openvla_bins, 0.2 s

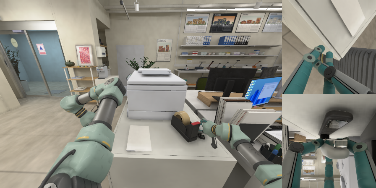R 425 234 663, 7 23 97, -84 -52 18, 25, tips 0 -21 146, 18 10 146, -17 10 145. L -241 228 590, 62 73 30, 78 -52 -35, 26, tips 0 -34 130, 13 -13 155, -10 -5 154. Camera 511, 0 -93 -37

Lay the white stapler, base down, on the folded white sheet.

128 128 128 128 128 128 19 128 128 128 128 128 128 128 128 128 128 128 128 128 128 128 48 128 128 128 128 128 128 128 128 128
